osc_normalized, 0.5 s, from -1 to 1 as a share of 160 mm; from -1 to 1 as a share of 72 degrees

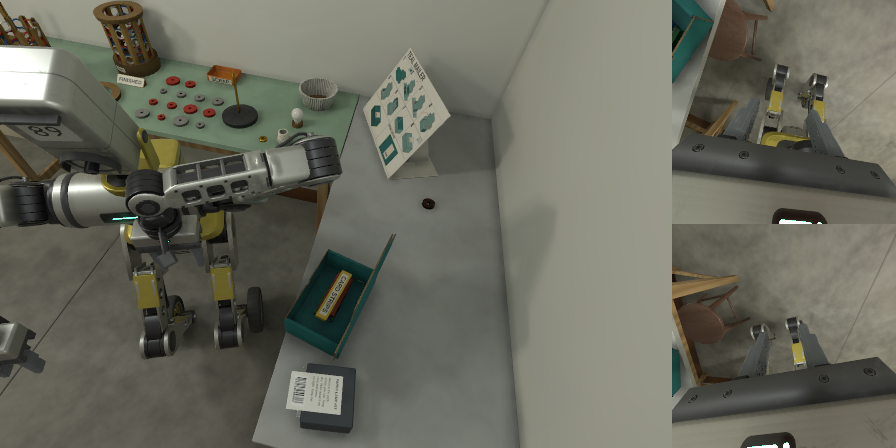R 420 -120 246, 0 0 -100, 0 -100 0, 39. L 239 120 248, 0 0 -100, 0 -100 0, 63. Base. Camera 675 330 907, -60 15 -79, 15 99 7

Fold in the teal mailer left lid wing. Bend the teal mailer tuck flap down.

[0.000, 0.000, 0.000, 0.000, 0.000, 0.000, 0.29, 0.000, 0.000, 0.000, 0.000, 0.000, 0.000, -0.14, -0.476, 0.000, 0.002]
